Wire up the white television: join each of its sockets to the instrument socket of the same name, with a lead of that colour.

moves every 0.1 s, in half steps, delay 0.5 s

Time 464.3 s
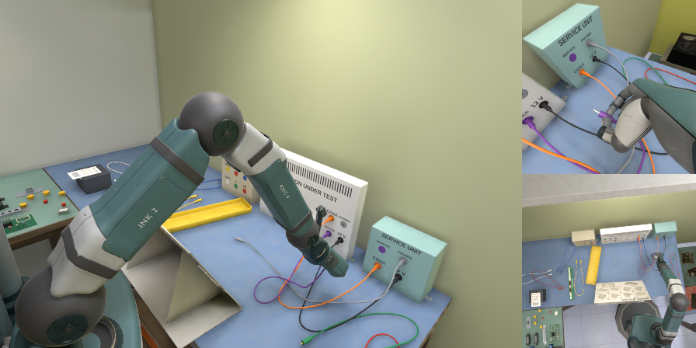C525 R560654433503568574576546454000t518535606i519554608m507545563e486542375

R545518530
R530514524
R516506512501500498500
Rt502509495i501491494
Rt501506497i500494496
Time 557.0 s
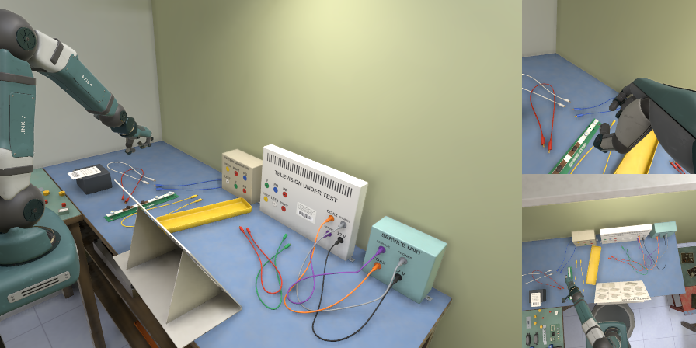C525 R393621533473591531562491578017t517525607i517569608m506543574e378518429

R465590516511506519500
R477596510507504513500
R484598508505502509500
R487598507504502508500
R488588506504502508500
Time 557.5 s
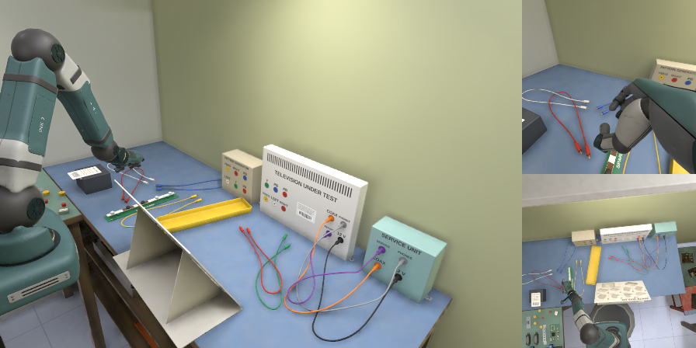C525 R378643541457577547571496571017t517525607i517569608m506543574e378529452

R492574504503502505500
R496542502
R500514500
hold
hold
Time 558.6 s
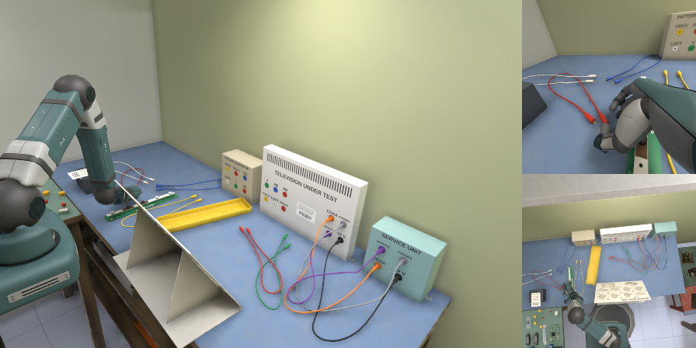C525 R372675544451569553573500568017t517525607i517569608m506543574e377554477

R473510540500494500500
R478512531500496500500
R486516517
R496518505
R504514495
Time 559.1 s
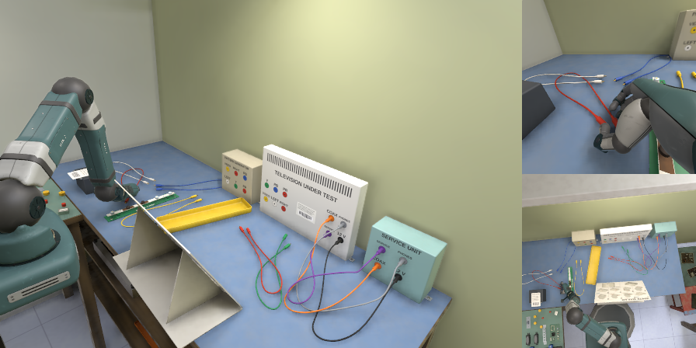C525 R367676552449569551571500571017t517525607i517569608m506543574e374558479

R507508488
R508506483
R508504483500502500500
hold
R501502496i500500499
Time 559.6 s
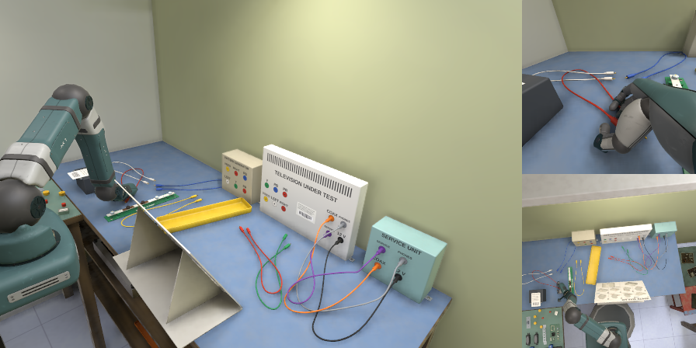C525 R364680556448569550569500572017t517525607i517569608m506543574e373562481

R500502497
Rm500501501
R501502498t501505500i500495500
R508500503
R517500508500504500500
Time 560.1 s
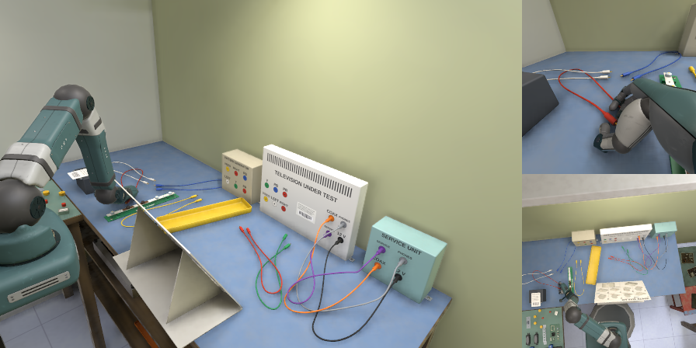C525 R365681554449569550570500572017t517525607i517569608m506543574e374562481

R518500509t500500499i500499499m500500499
R515500510499504502500t500504498i501495498m500500498
R514500511t501509496i502491496m500500497
R511500509500502500500t501511496i502490496m500500497
Rt500498501i500501501m500500502
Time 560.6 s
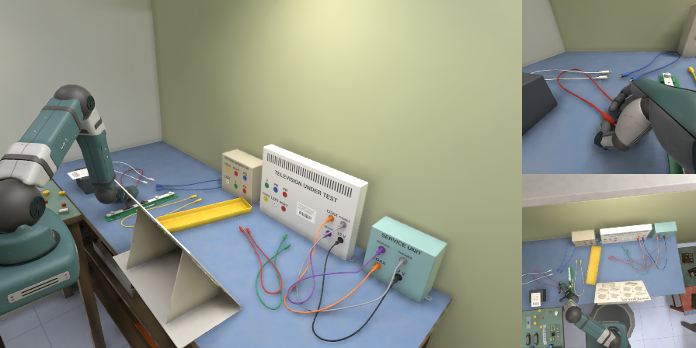C525 R367681554449570551570500571011t518529607i517565608m506544574e374562481

R498500496t499494503i498506504
Rt499493503i498507504
Rt500497501i499503501m500500503
Ri500501500
Ri500501500
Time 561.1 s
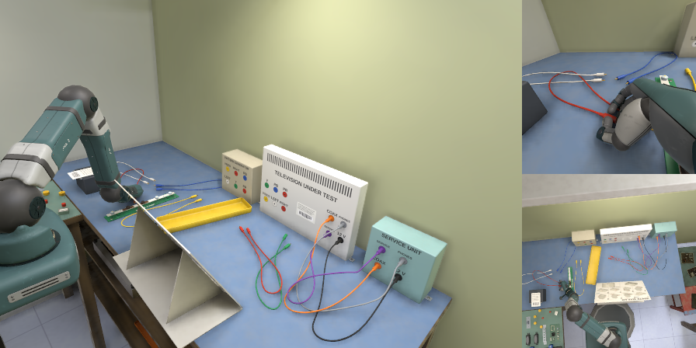C525 R370680556450570552572500569001t518535604i519559605m506543571e376562481

Rm500501501
R499500502t500505500i500495500m500501500
R498500506m500500499
R497502508
R498502506t500502500i501495500
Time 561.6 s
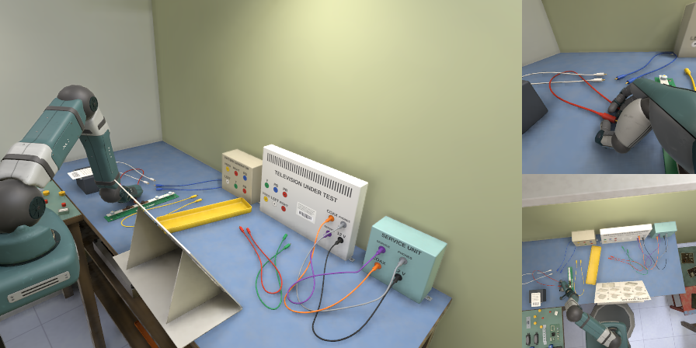C525 R370680556450570552572500569009t518530606i518564608m506543575e376562481

R501500506t500497500i501495500
Rt500496500i501495500
R500502503t500499499i500499499
Rm500500499
R502500501t500502500
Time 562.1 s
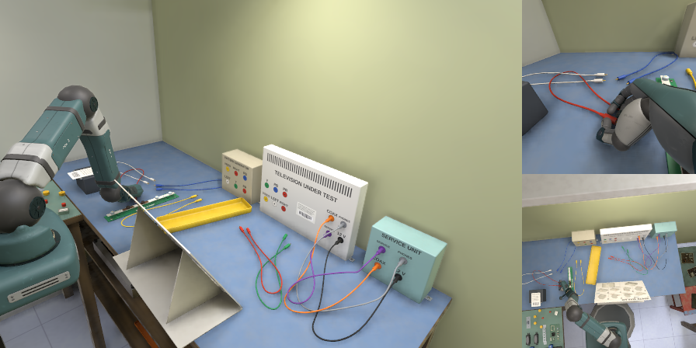C525 R370680557450569552572500569002t518534606i518559608m506543574e376562481

R502500501493496492500
R502500504486490486500
R503498505482486481500m500501499
R505498507480482477500
R505498507480480477500
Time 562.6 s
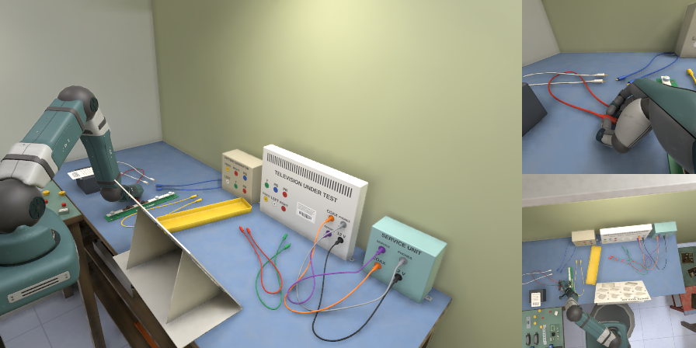C525 R370680558450570552572500569002t518533606i519556607m506543573e376563481

R504498508483478476500
R504498508485476478500
R503498505485476478500
R502498507487476477500
R502498507489474479500
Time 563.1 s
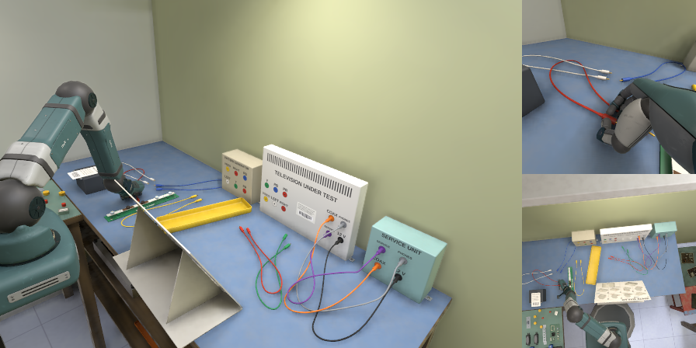C525 R371681558458585533561500579002t518533606i519556607m506544572e376558479

R502500507490474477500
R502498507492472478500
R501498506493472479500
R499500507495472478500
R499500507496470479500
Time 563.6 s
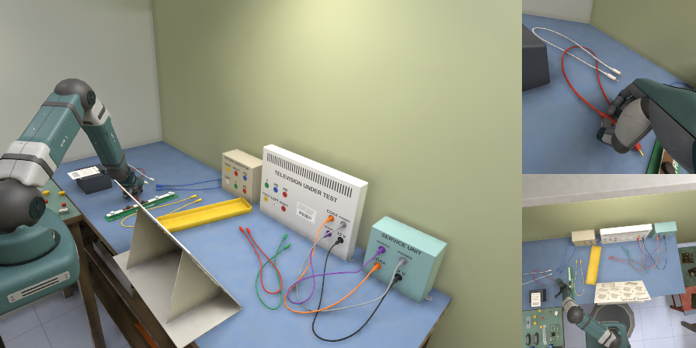C525 R373681559473595513541500591002t518533606i519556607m506544572e376557478

R498500506496470479500
R499500504498472480500
R499498504500472480500
R499500504502470478500i500499500
R498500506502470478500
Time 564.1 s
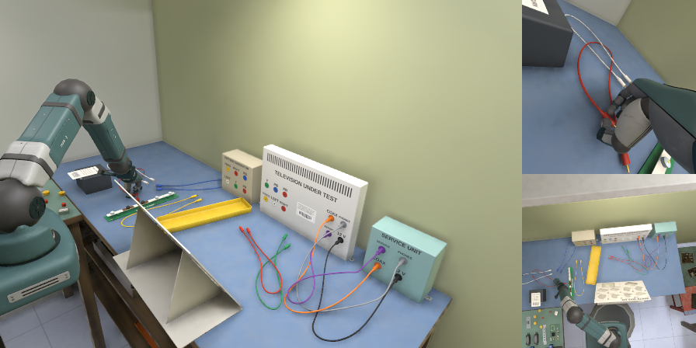C525 R374681561492600502515499599002t518533606i519556607m506544572e376558479

R498500506503472480500
R498500506503472480500
R498500506505472478500
R496500505507472478500
R496500505509472479500
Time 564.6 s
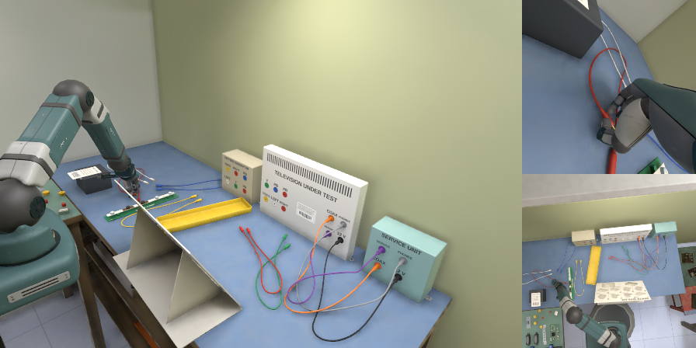C525 R374681562512599502487499599002t518533606i519556608m506544572e375558479

R496500505510474477500
R496500505510474477500
R495500503512474479500
R495500503515476478500
R496500505515478478500
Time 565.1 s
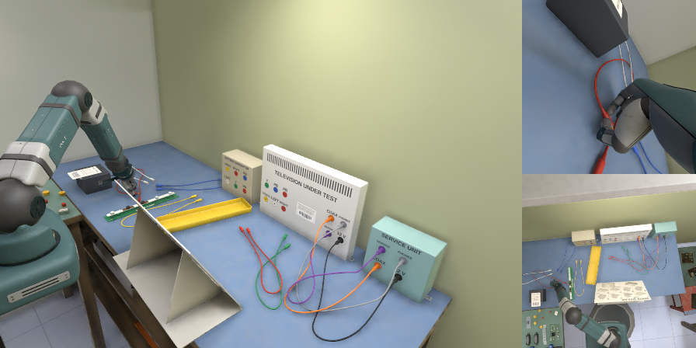C525 R374680564530595513461499592002t518533606i519556608m506544572e373559479

R496500505515480478500
R496500505514484483500
R497504500507490491500
R498506499
hold
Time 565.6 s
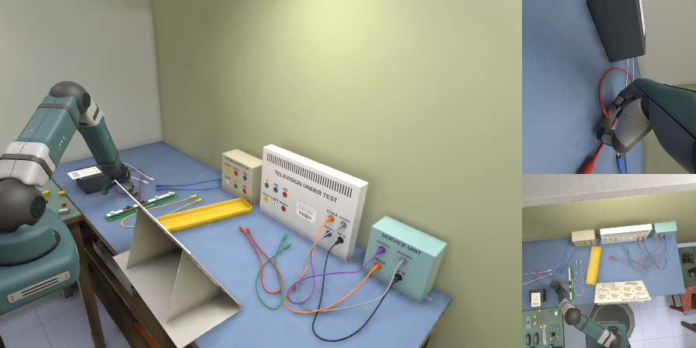C525 R374680566543584533440500580002t518533606i519556608m506544572e372560480

R500504500
hold
R500502500500500500500
Rt500501500
Rt501505498i501496498m500500499
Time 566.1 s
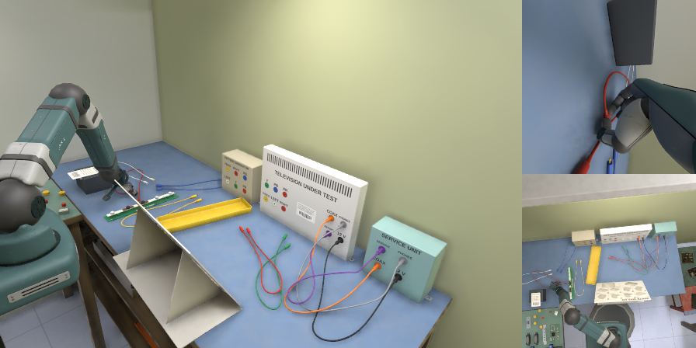C525 R373680567547578541434500575002t518533606i519556608m506544572e371561480

Rt501509496i501492496m500500497
Rt502511494i502490494
R501500498m500500497
R500488500t502512494i502490494m500500497
R503472500m500500497
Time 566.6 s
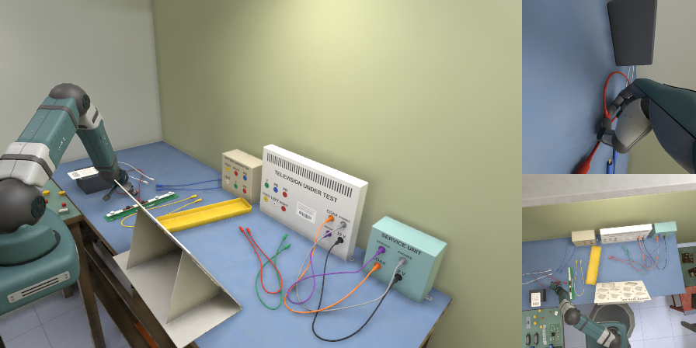C525 R373680567547578542434500575001t517534606i519556607m506544572e371561480

R510450503m500500497
R525438507498502496500
R552448515493502492500m500500497
R577464522491502488500
R593480528490502487500
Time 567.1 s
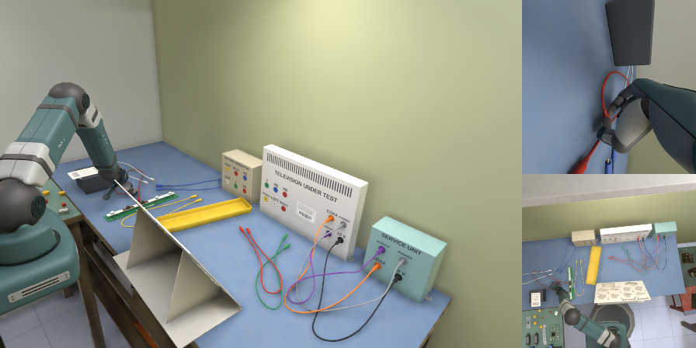C525 R373677567547578541434500575001t518534606i519555607m506544567e371559479

R602490529488502486500
R603494531488502486500
R603494528488502486500
R604490521487500487500
R602486509486498486500
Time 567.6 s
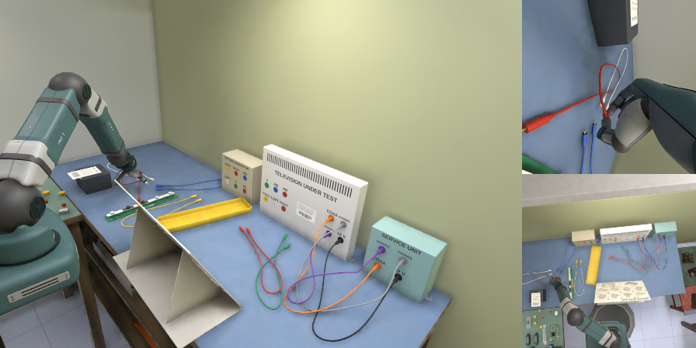C525 R389666572554576536436510576000t518534607i519555607m507544563e377553476

R602486494486498486500
R603486482486496486500
R604492478483496486500
R604500475481494488500
R601502465483496489500
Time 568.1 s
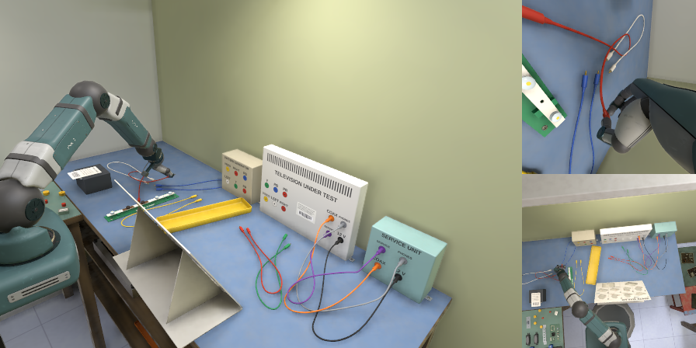C525 R417663577564572527438528574000t518534607i519555607m507544563e389559478

R594500455483496492500
R590498444483496492500
R588498437485498493500
R586498433487498494500
R585498432485498496500
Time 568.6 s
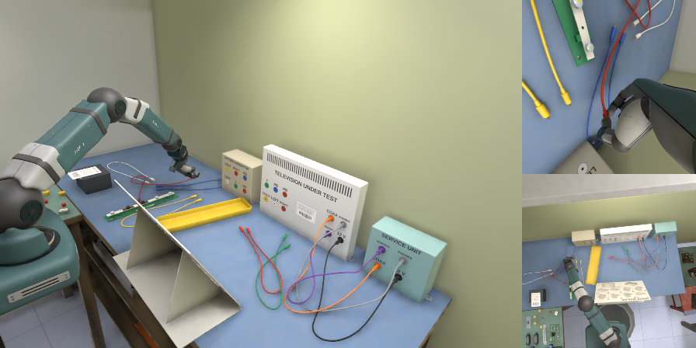C525 R445662571571568519440546565000t518534607i519555607m507544563e400562476

R583504440485498496500
R577514454487498497500
R566524484491500498500
R554530509
R542526521498502499500
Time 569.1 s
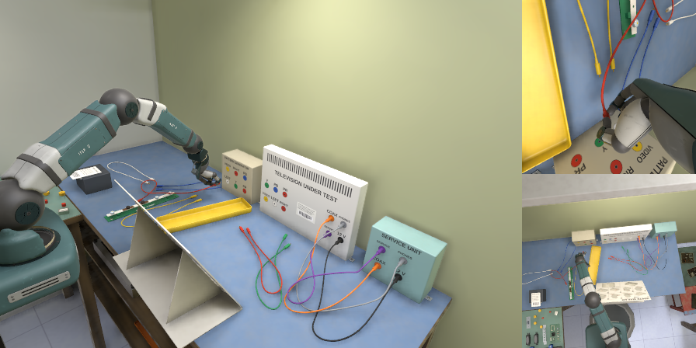C525 R468661554575565511441558556000t518534607i519555607m507544563e410561470

R529516521500502500500
R514506514
hold
hold
hold
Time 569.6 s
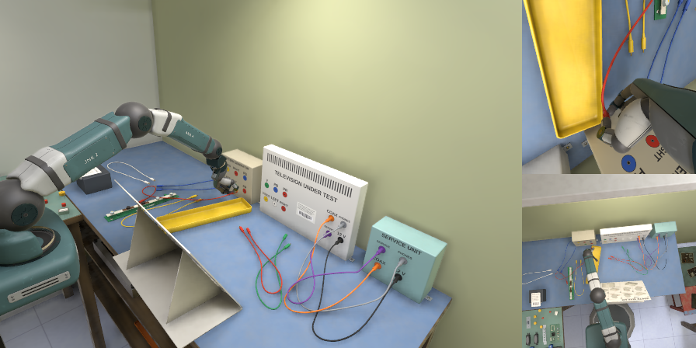C525 R484667551575565507441562552000t518534607i519555607m507544563e419572471

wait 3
R503500502
R506500505501500498500
R507500508
R507500508501498498500
R507502508
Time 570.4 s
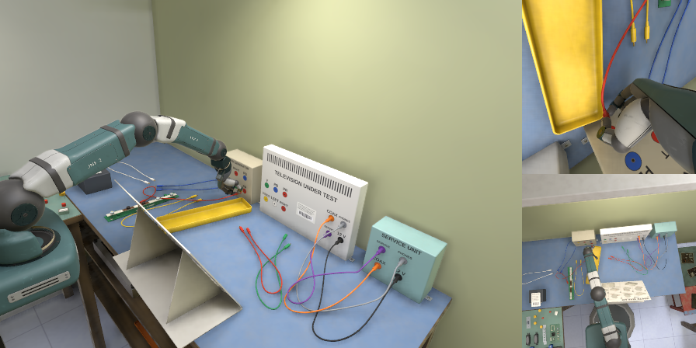C525 R486668553576565506442562552000t518534607i519555607m507544563e419576472

R505504507
R503504505
R503504505
R505502504
R506500505
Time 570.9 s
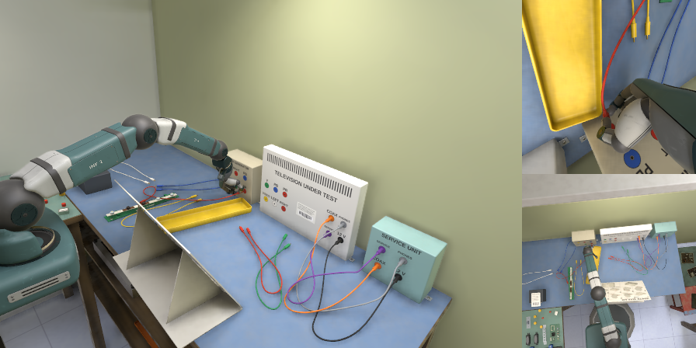C525 R488668555576564508442563552000t518534607i519555607m507544563e420579472

R507500508
R506500505
hold
R503500502t499512493i502490495m500501499
hold
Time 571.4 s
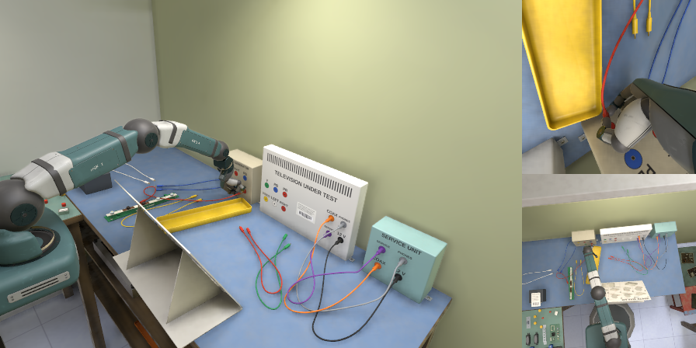C525 R489669556576564508442563552000t519534606i519555607m507544563e420582473

hold
hold
hold
R502502501500500500500
hold
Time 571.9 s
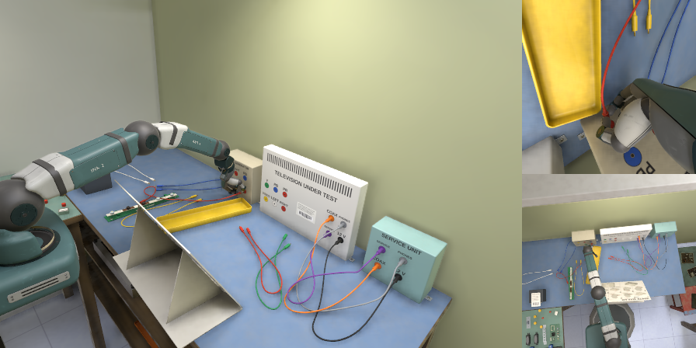C525 R490669556576564508442563552001t519535606i520555608m506545562e421583473

hold
R503502505t501516491i501486491
R505502507t502517490i502485490
R508502509
R508502509
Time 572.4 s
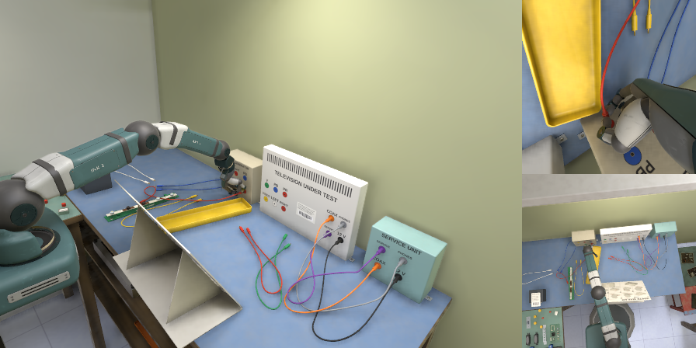C525 R490669556576564508442563552000t518535606i520555608m506545562e421583473

hold
R505502504
hold
hold
hold
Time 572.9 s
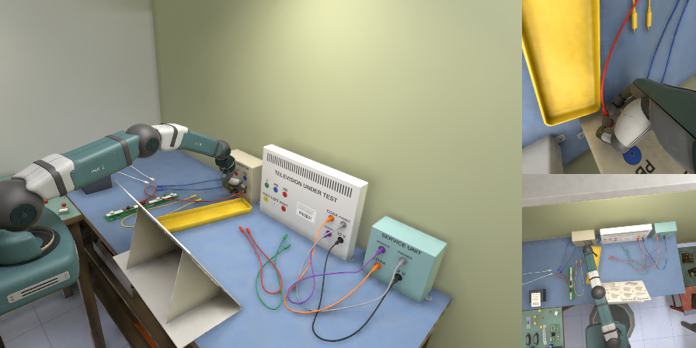C525 R491669557576564508442563552001t520535606i519555608m506545562e421586473

hold
hold
hold
Rt499514492i502488493
Rt500505498i501496498
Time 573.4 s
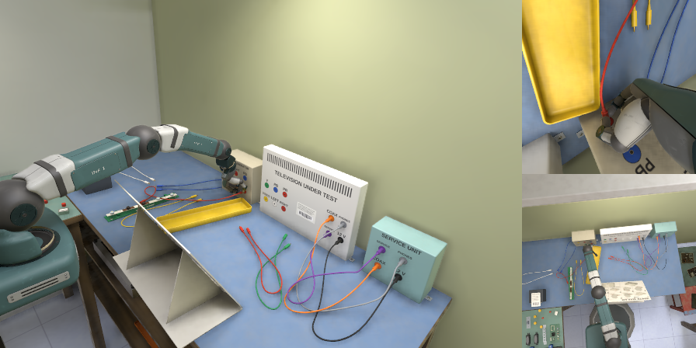C525 R491669557576564508442563552001t520534606i519555607m506545562e421586473

R502502501t500499500i500501500
R497502500t500496500i498503500
R493496499t500494501i499505500
R486490499t498492501i498511500m500499505
R480484497500498500500t498496500i499508500m500498507
R480482497m500499508
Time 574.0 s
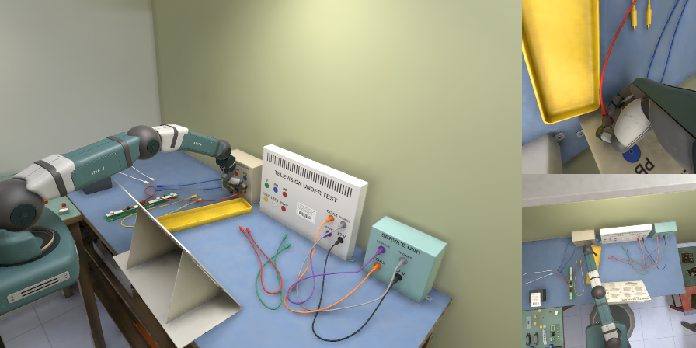C525 R491668558576564508442563552001t520534606i520555608m506545562e421586473

R481482498500498500500t499501499m500500506
R483486499500498500500t499501500m500500505
R488492499
hold
hold
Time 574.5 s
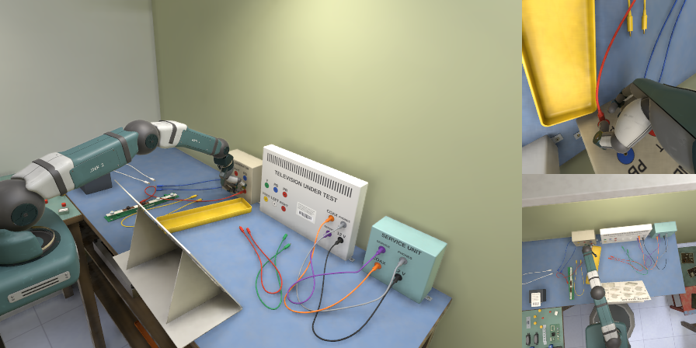C525 R488666557576564508442563552013t519526607i518565608m506543568e419579473

hold
R489482491500498500500
R478464480
R475456470502504501500
R482462468503512505500
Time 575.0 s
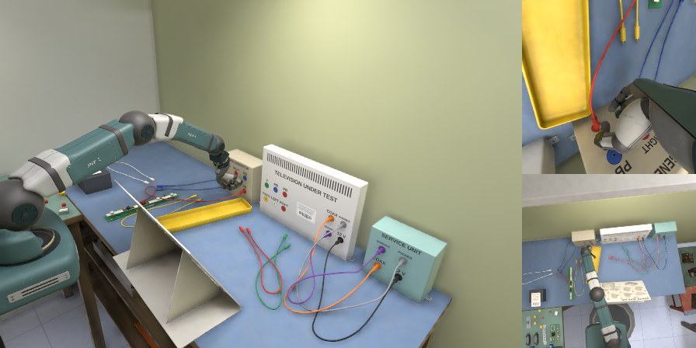C525 R485664557576564509441562551012t518527607i518566608m506543574e418576473

R496480469507522508500
R508498468508528509500
R513508467510532510500
R513510467511534511500
R512508469511532511500
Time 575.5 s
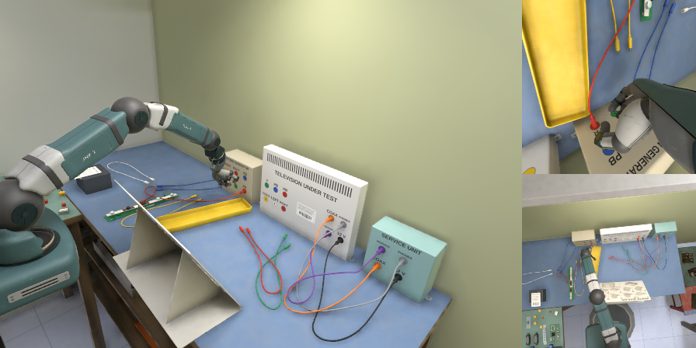C525 R480656551576565508442561554012t518527607i518566608m506543574e415563469

R512506469510532510500
R513508467511532511500
R513510467511532511500
R513508467513532510500
R513508467513532510500
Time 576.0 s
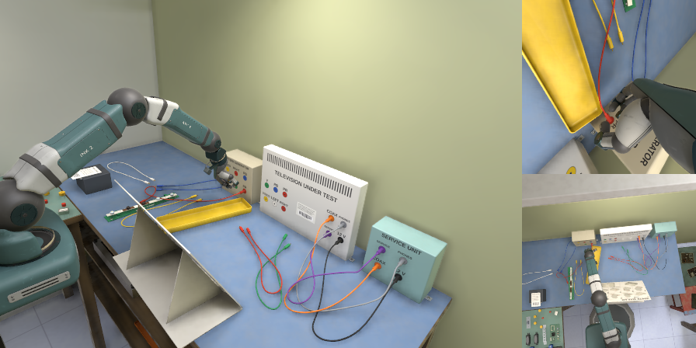C525 R482657542569572493456550575012t518527607i518566608m506543574e417558465

R512508469511532511500
R512508469511532511500
R512510466513532510500
R512508466513532510500
R513508467513532510500
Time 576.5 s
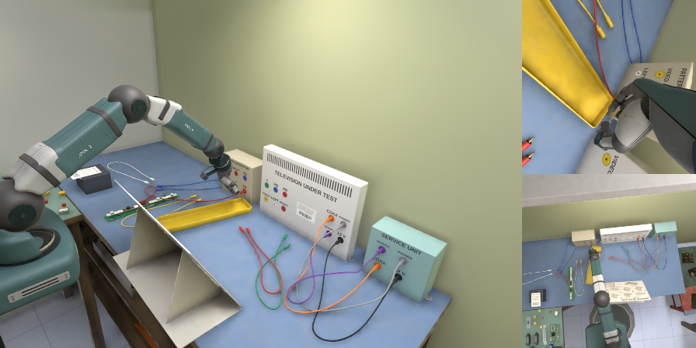C525 R485660533558580482477537590012t518527607i518566608m506543574e419556461

R512510469513532510500
R512510469513530510500
R513510467514530508500
R513510467514532508500
R513508467513532510500
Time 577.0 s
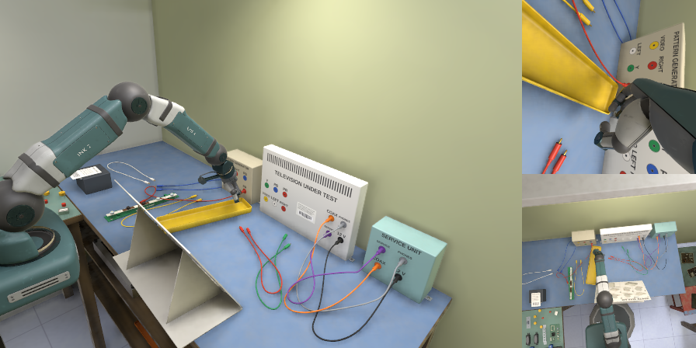C525 R488662524542587476503525597012t518527607i518566608m506543574e421553457

R510510467513532510500
R510510467515532510500
R512510466515532510500
R513510467514530508500
R513512467514530508500
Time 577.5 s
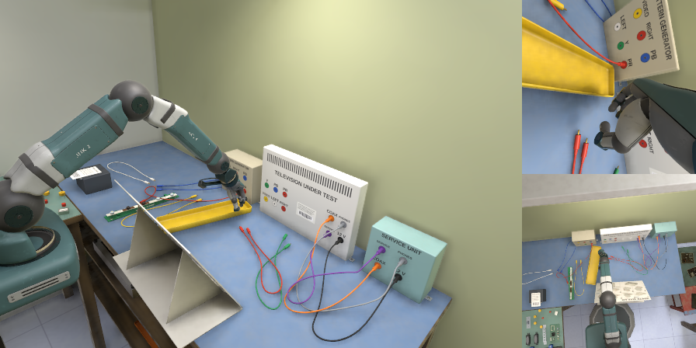C525 R491665515527594477531514594012t518527607i518566608m506543574e424552453

R510514467515530510500
R512518469515532510500
R510524467515530510500
R511526470515528507500
R510522475512522504500
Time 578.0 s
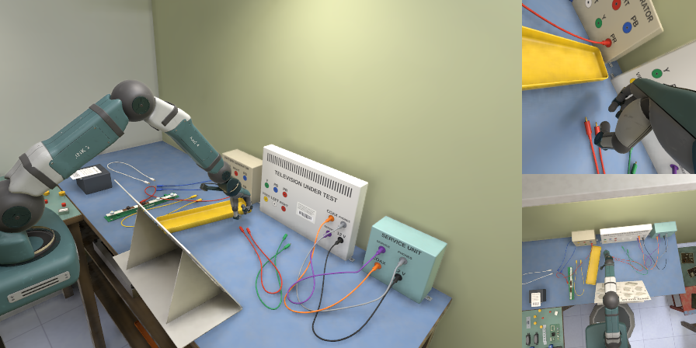C525 R493669507513598485556505582012t518527607i518566608m506543574e427551450

R505514484506512502500
R502506494502504501500
hold
hold
R492504517497490498500
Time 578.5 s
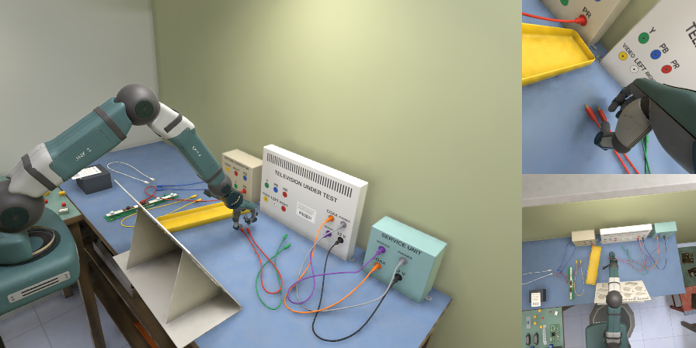C525 R495674500503600496576500565012t518527607i518566608m506543574e430553447

R481508534494480495500
R480514535492480494500
R483518528495484493500
R490520513
R497520500
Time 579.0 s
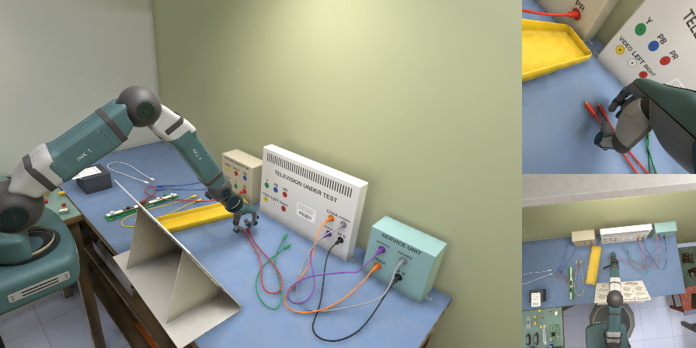C525 R495676500503600496576500565012t518527607i518566608m506543574e430554448

R503512492
R506506489500502500500
R503502492
hold
hold
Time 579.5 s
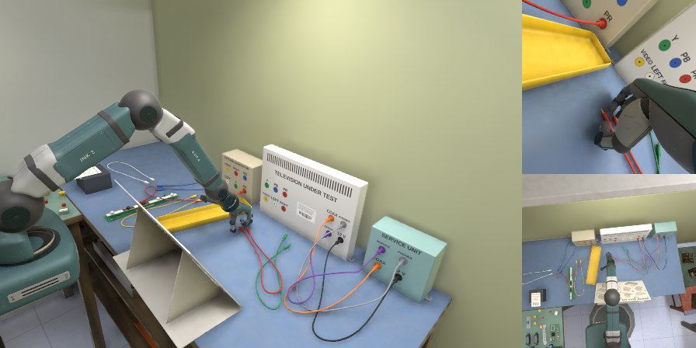C525 R492680505508599493568500574012t518527607i518566608m506543574e430557451

hold
R495498496t500505500i500495500
R492498494
R489498494i500495500
R489500494t500502500i501495500
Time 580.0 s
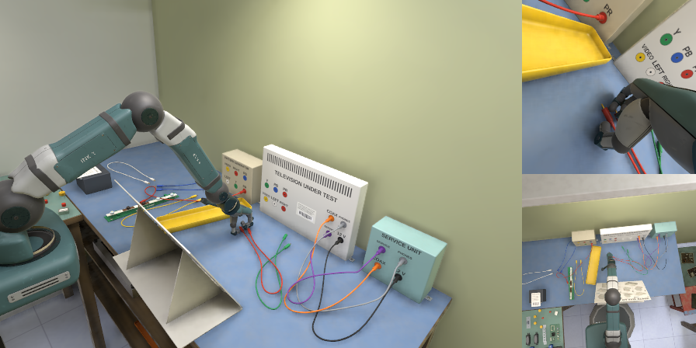C525 R492681504508599493568500573012t518527607i518566608m506543574e431558451

R491500493t500502500i501495500
R492500494t500502500i501495500
R495500496t500503500i500495500
Rt500500499i500499500
R500500497503510505500i500499499m500500499
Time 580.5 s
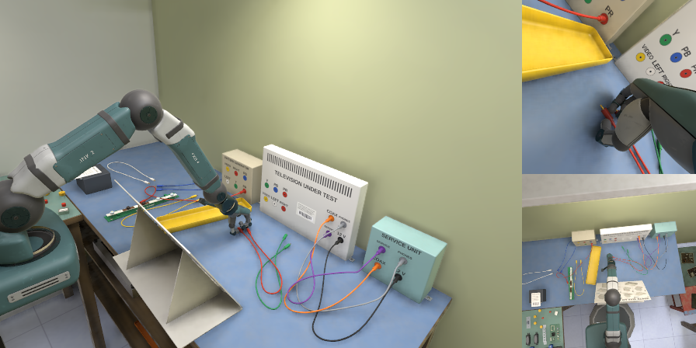C525 R490681503508599493568500573005t518532607i518560608m507543574e430556451

R500502497510518510500m500500498
R498500499514524511500t500502499i500498499
R498500499516528512500m500500498
R500500497516530512500
R501502496517530511500
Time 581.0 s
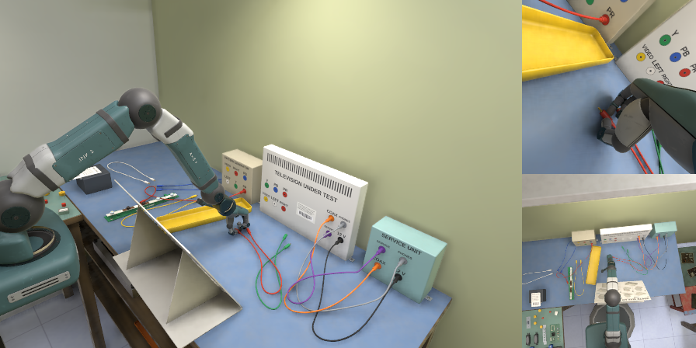C525 R489681501506600494570500571002t517533607i519556608m507543574e430555450

R500502497518528509500m500500499
R500502497518528509500
R500502497521528509500
R500500497521528509500
R501500498522526507500
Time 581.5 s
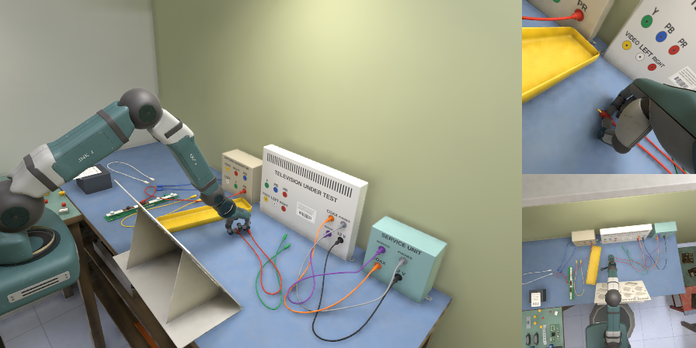C525 R489681502495599509586500551000t517534606i519556608m507543571e430555449

R501502498523526506500
R501502498525526504500
R501502498525524504500
R501502498526524503500
R504502498527522501500
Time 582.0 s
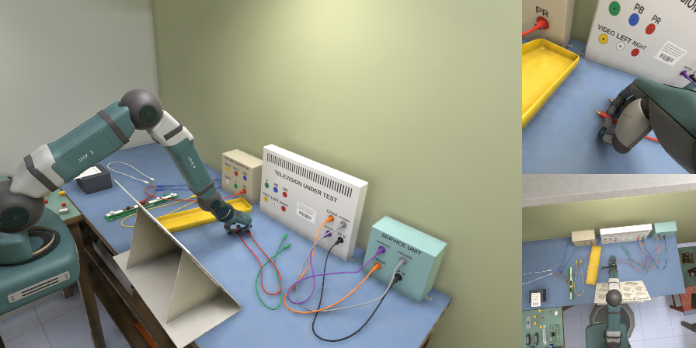C525 R489681502492595530597500526000t517534606i519556608m507543570e431556449

R504502498524520501500
R503504500522516502500
R503506500513510500500
R501506498
R500506500
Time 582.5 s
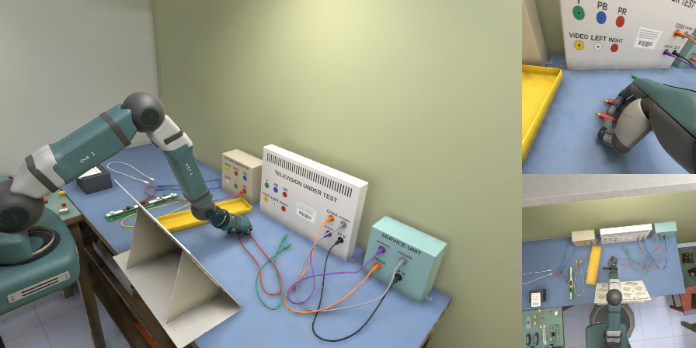C525 R489681502499585553600500503000t517535606i519556608m507543570e432558449

hold
R500504500
hold
hold
Rt500501500i501497499
